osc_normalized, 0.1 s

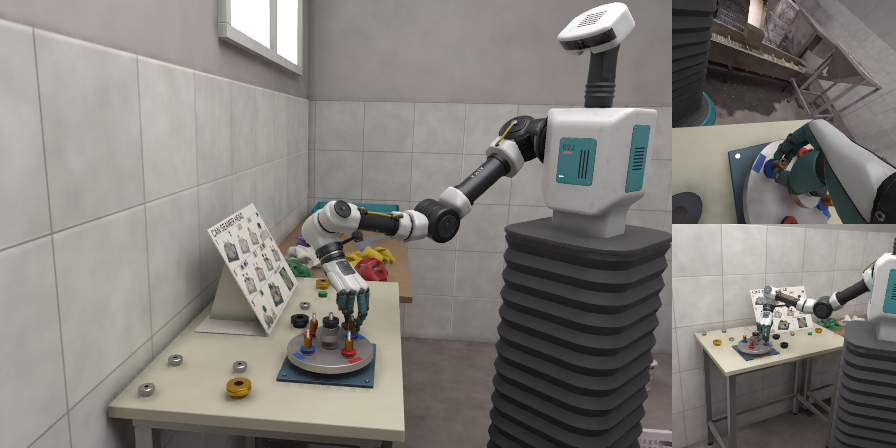R 547 -241 937, 0 1 -100, -1 100 1, 10, tips 14 34 125, 24 58 126, 6 60 125, -10 41 59, -22 41 54. Base. Camera 1269 578 1379, -62 -76 -20, -78 63 2

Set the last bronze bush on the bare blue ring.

[0.000, 0.000, -0.010, 0.000, 0.000, 0.000, 1.00, 0.000, 0.000, 0.000, 0.000, 0.000, 0.000, 0.000, 0.000, 0.000, 0.000, 0.000, 0.000, 0.000, 0.000, 0.000, 0.000, 0.000, 0.000]
